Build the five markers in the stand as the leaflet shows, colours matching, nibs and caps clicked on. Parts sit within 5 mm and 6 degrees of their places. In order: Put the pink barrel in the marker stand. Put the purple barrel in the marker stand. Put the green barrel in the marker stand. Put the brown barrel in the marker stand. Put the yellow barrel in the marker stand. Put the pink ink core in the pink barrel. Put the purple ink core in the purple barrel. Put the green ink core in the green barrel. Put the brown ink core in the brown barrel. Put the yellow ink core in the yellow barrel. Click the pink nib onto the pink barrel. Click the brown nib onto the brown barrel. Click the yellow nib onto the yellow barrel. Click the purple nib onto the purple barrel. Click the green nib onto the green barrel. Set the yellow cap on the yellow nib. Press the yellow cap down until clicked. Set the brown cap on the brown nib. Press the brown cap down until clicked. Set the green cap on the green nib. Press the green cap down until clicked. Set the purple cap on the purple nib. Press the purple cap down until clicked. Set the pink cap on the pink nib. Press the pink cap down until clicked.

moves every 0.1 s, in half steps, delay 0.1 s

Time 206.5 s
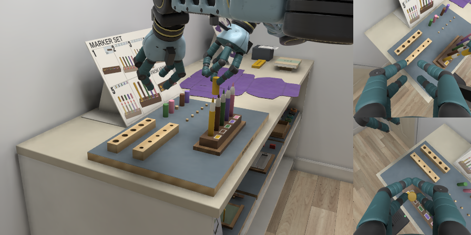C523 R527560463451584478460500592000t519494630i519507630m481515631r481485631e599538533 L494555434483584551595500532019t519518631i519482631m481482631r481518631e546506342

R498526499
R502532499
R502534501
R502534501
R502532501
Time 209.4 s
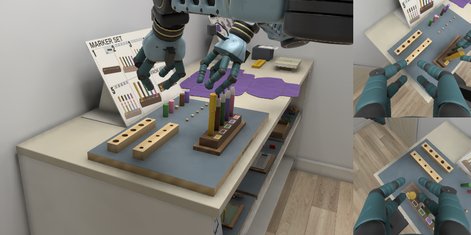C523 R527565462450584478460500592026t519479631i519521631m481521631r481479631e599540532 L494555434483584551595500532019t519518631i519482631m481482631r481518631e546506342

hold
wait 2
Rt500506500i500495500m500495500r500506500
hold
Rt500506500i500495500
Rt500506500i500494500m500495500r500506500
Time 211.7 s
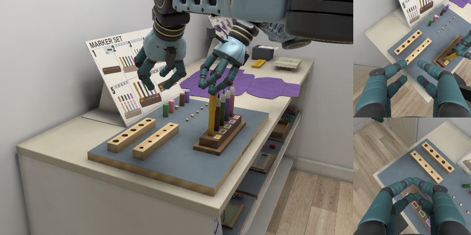C523 R526567462450584478460500592000t519495631i519508631m481510632r481498629e600541532 L495555434482584551595500532019t519518631i519482631m481482631r481518631e546506342

R501516504
Rr500501500
Ri500495498
Rm500493497
Rt500503499
R501506502t500501499i500497498m500495497r500499501
R501492502t500492500i500505500m500502499r500490503
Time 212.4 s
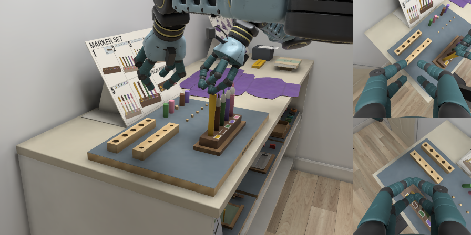C523 R526567462450584478460500592000t519495631i519508631m481511632r481499628e600541532 L495555434483584551595500532019t519518631i519482631m481482631r481518631e546506342

R499482513t500484500i500514500m500509500r500481503
R494474531t500482500i500516500m500512500r500479503 L502498501
R489476561t500488500r500483501
R483490593501498502500i500506500r500492500
R476508620500496500500t500499500m500502500e546490556
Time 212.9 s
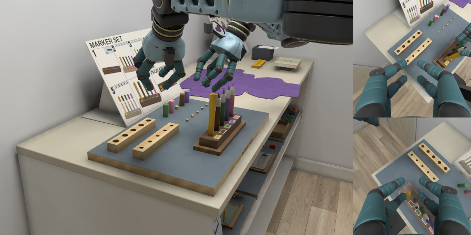C523 R524564471450584478459500591031t519477631i519523631m481522631r481477631e602540535 L495555434483584551595500532019t519518631i519482631m481482631r481518631e546506342

R470522638500494500500
R468530645
R469534649500496500500t500501500i500499500r500501500
R470538646501496502500
R470540646501496502500
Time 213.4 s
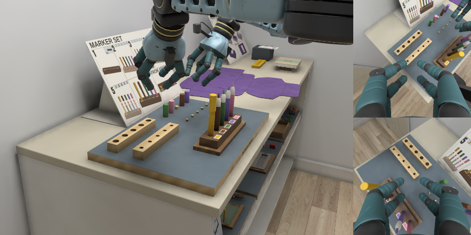C523 R518570498451584476456500590029t519477631i519523631m481523631r481478631e611539545 L494555434483584551595500532019t519518631i519482631m481482631r481518631e546506342

R470544646501496502500
R470546646
R470548644500496500500
R472550644m500499500
R472552638501496502500
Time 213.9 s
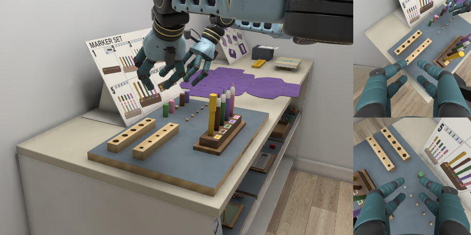C523 R512580526452584474453501588029t519478631i519522631m481522631r481478631e615539547 L494555434483584551595500532019t519518631i519482631m481482631r481518631e546506342

R474554629
R478554611502498501500
R483554585
R490546556
R495536530
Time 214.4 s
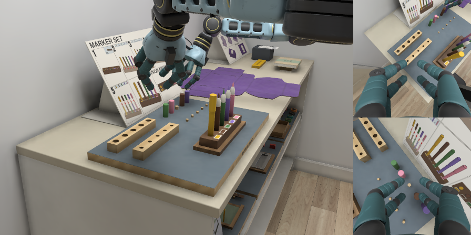C523 R508589544452584473452501588029t519478631i519522631m481522631r481478631e610540544 L494555435483584551595500532019t519518631i519482631m481482631r481518631e546506342

R499522513
hold
hold
hold
hold
R503510497
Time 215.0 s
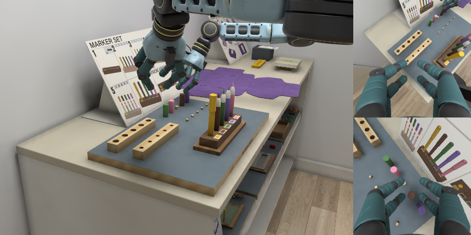C523 R508592546452584474452500588029t519478631i519522631m481522631r481478631e609540542 L494555434483584551595500532019t519518631i519482631m481482631r481518631e546506342

R505522497
R505532497
R505534497
hold
R504514499
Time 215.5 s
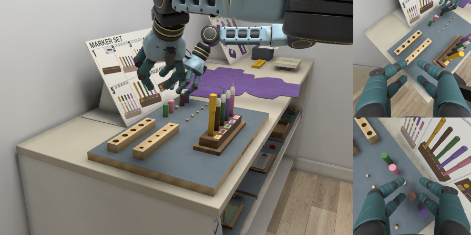C523 R508597545452584474452500588029t519478631i519522631m481522631r481478631e609542541 L494555434483584551595500532019t519518631i519482631m481482631r481518631e546506342

hold
hold
hold
Rt500505500i500495500m500494500r500505500
hold
Rt500505500i500495500m500494500
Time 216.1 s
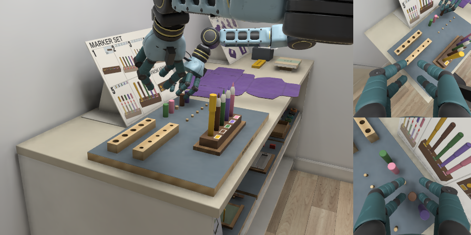C523 R508598545452584474452500588023t519481631i519519631m481518631r481481631e609542541 L494555434483584551595500532019t519518631i519482631m481482631r481518631e546506342

Rt500505500i500495500m500494500r500505500
Rt500505500i500495500m500494500r500505500
Rt500505500i500495500m500499500r500499500
Rt500505500i500495500r500499500
Rt500505500i500495500
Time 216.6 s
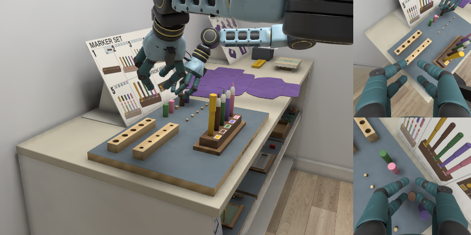C523 R508598545452584474452500588007t519489631i519512631m481515632r481482631e609542541 L494555434483584551595500532019t519518631i519482631m481482631r481518631e546506342

Rt500505500i500495500
Rt500505500i500495500
Rt500505500i500495500
Rt500501499i500497499m500495498r500504499
R504494499t500504497i500492496m500489496r500510497
